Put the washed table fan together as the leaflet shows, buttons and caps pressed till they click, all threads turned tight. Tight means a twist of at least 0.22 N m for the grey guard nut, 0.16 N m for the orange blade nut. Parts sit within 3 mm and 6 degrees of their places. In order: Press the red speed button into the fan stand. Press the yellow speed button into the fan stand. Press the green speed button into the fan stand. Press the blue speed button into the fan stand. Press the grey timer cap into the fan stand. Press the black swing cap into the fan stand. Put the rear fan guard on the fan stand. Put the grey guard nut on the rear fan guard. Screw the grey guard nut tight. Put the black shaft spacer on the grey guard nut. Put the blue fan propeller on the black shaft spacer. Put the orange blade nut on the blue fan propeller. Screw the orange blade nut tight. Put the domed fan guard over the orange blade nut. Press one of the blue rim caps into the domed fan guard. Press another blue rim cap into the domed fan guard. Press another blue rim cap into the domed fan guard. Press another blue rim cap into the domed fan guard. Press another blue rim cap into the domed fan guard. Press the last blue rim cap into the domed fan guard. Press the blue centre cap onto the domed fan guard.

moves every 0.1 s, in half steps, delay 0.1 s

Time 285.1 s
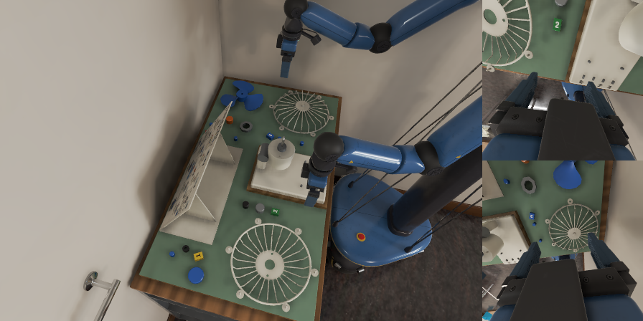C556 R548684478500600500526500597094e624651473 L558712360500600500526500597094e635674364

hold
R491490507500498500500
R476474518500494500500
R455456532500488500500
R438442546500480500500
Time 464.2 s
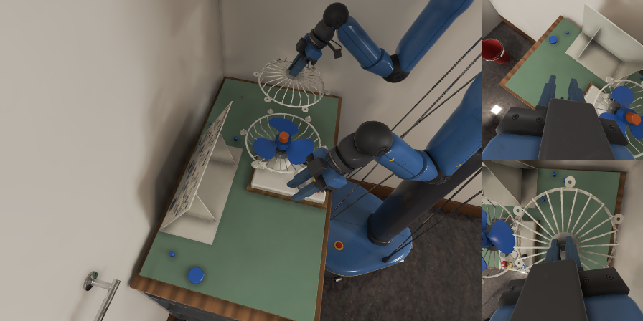C556 R549675459456590501502500600015e637670457 L535670336437577488481500598028e635672356

R475482404496500496500
R477492402498498496500
R479500402500498496500
R481504401500500496500
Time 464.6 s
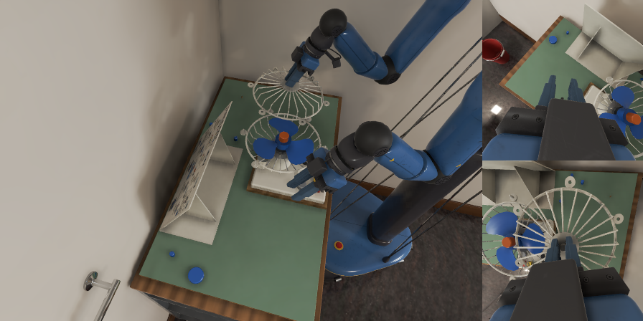C556 R544672440459591500502501600015e630668452 L535670336437577488481500598028e635672356

R481506401497500494500
R483508403499498494500
R483510403501498494500
R483512405
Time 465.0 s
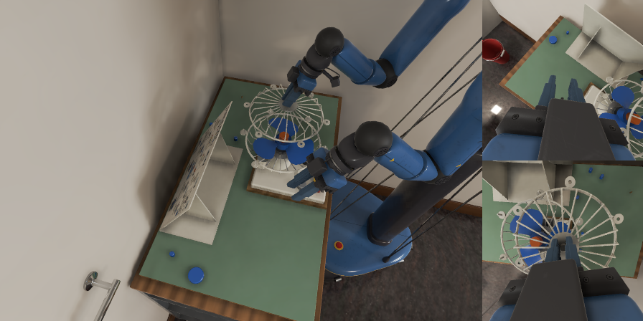C556 R539674416463593500502500600015e621663441 L535670336437577488481500598028e635672356

R487510423500500498500
R491506447500500498500
R496502474
R499500494
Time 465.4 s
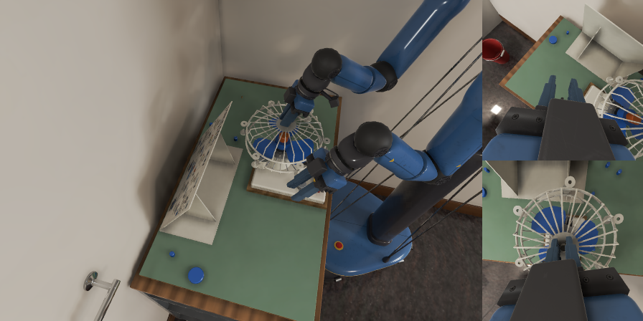C556 R536676400465594501502500600015e617660435 L535670336437577488481500598028e635672356

hold
hold
hold
R500498500
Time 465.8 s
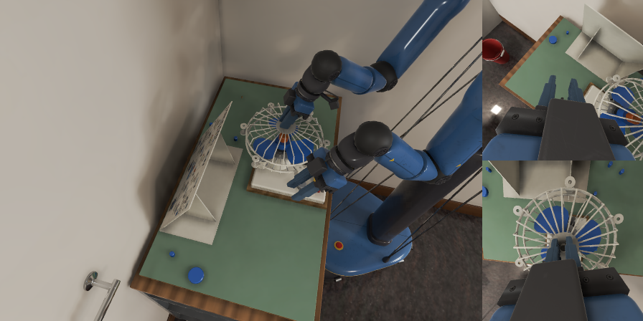C556 R536676400465594501502500600015e617660435 L535670336437577488481500598028e635672356

hold
hold
R500498500
hold
R500498500
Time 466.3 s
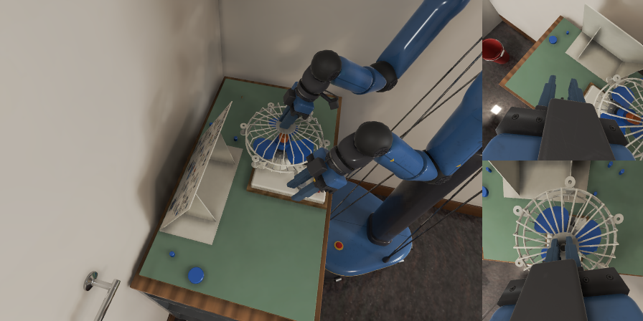C556 R536676400465594501502500600015e617660435 L535670336437577488481500598028e635672356

hold
R500500500
R500506500
R500510502
R502510502
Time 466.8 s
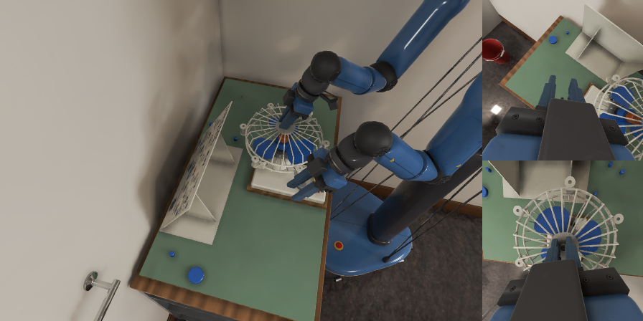C556 R536677400465594501502500600015e618660435 L535670336437577488481500598028e635672356

R502508500
R500508500
R500508500
R500508500
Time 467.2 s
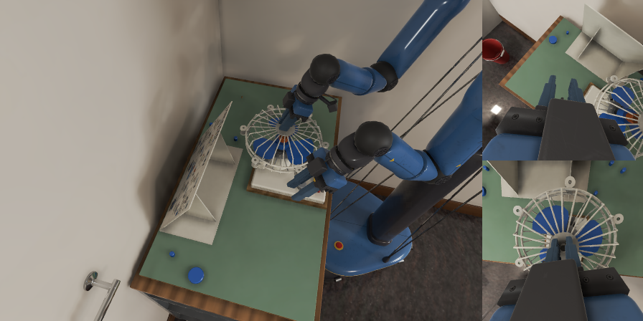C556 R536680400465594501502500600015e618661435 L535670336437577488481500598028e635672356

R500508500
R500508500
R502508500
R502508500
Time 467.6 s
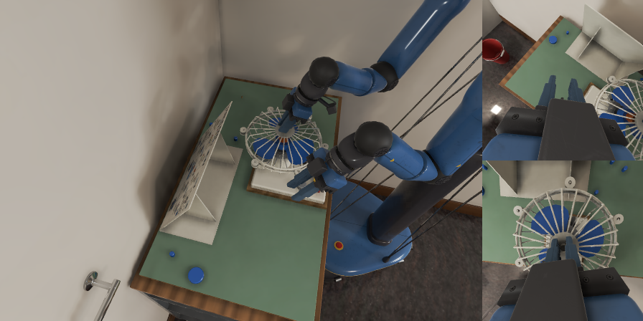C556 R536682400465594501502500600015e619661436 L535670336437577488481500598028e635672356

R500508500
R500508500
R500506500
hold
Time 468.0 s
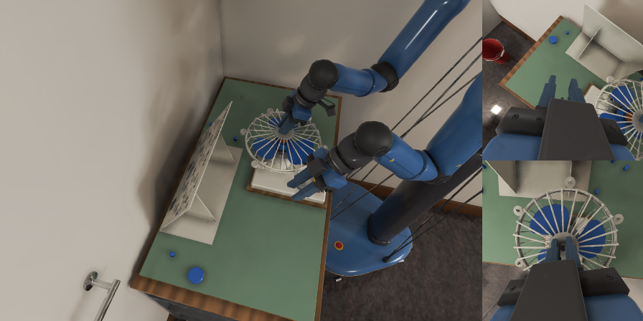C556 R536683400465594501502500600015e620661436 L535670336437577488481500598028e635672356

hold
L515516515
R500498500500500498510 L533534531500498498500
R502498502500500500508 L551550547499496494500
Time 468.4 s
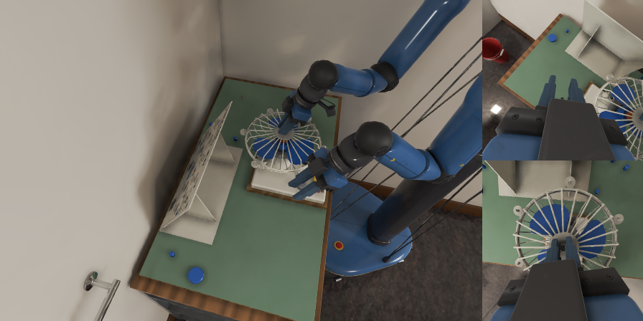C556 R536684400466594501502500600015e620661436 L537672338437577488481500598028e638672356

R502494502 L562560560501494494500
R502474500500500500500 L569568566501494494500
R498452504 L571570566501494492500
R493450529 L568572564503494492500
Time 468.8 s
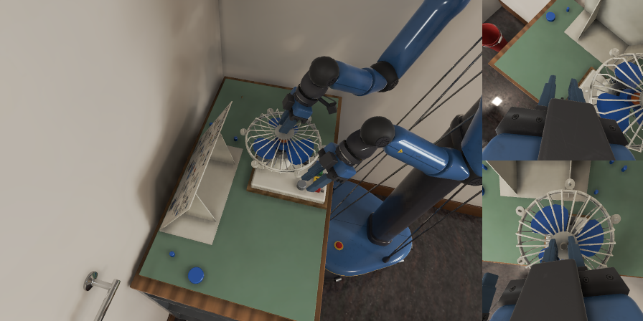C556 R536678401466594501502500600023e618660435 L553688354443580485476501597028e661666348

R485458558500504500500 L568574564503492492500
R480478588 L567574566503492494500
R476494611500504500500 L563572568506492495500
R475500619500506500500 L557572575510490495500
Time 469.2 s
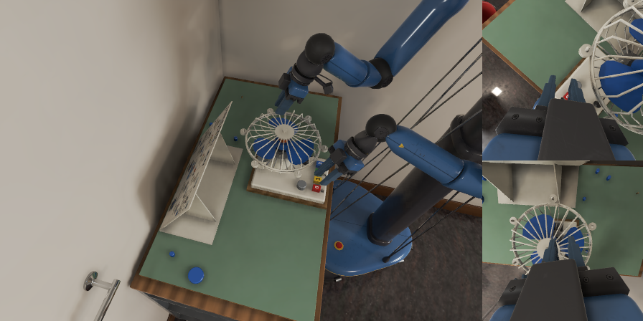C556 R532672419465594501505500600023e615661442 L568704368447583483470500595028e661662328

R475498619500506500500 L550570584512490495500
R475496617502506498500 L537566593514492497500
R475494617502508500500 L523562598516492496500
R477494617500506500500 L508556606518492496500
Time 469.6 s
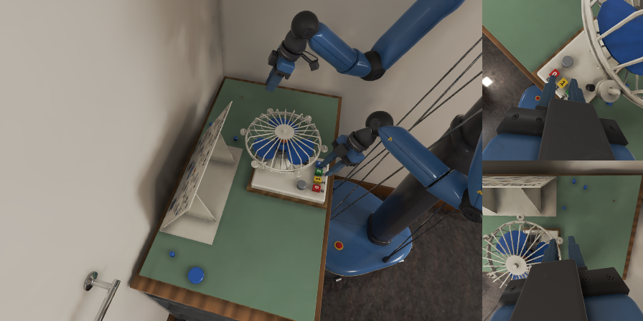C556 R527672445466594503510500600023e613660452 L576719387449585487463492593028e644666324

R477494617500506500500 L495550611518492496500
R477496615 L481542612516494496500
R478498609502504500500 L468536612514496497500
R484498582502504500500 L458532608510496495500
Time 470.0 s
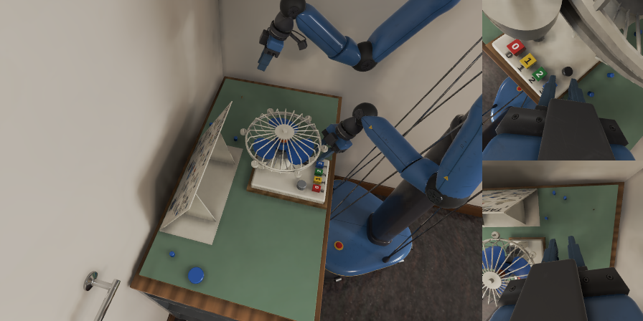C556 R522671467466594504512501599023e610659460 L573728408451587494459483590028e636670337

R489498553 L447528601505496493500
R495498527 L436520592501496492500
L428516583495496488500
L420512570489496485500
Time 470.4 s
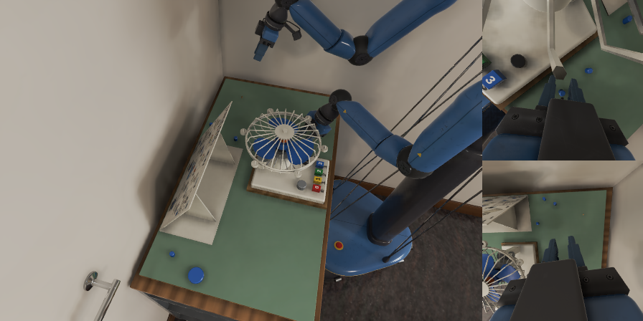C556 R520671478467594505514500599023e607657465 L560734430456589493455484588028e625672360

L421506558484496483500
L437500538487498487500
L458498520491500491500
L480500506495500494500
